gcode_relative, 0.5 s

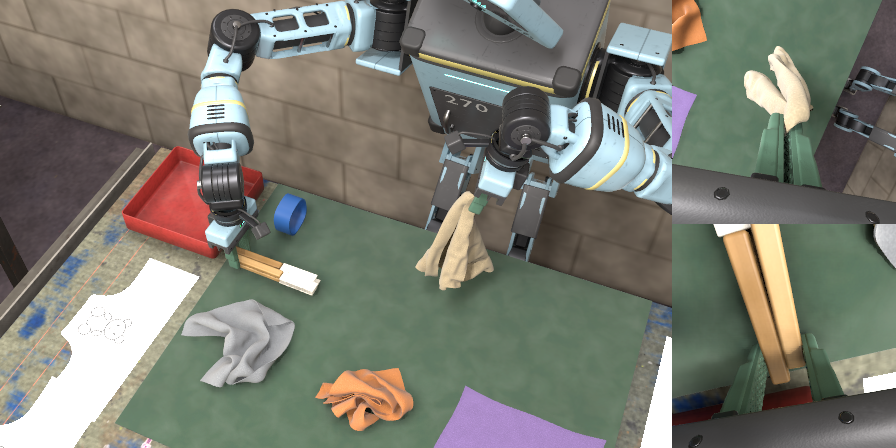R 574 -348 873, 0 3 -100, 100 -1 0, 31. L 486 93 1137, 3 -25 -97, -98 -18 1, 3. Base. Camera 1405 322 2158, -58 -31 -75, -44 90 -3

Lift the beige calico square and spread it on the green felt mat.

T1 G91 G1 X0.2 Y0.1 Z2.8 A-0.2 B-0.1 C-0.1 S46.3
T2 G91 G1 X0.0 Y0.0 Z0.0 A0.0 B0.0 C0.0 S5.3
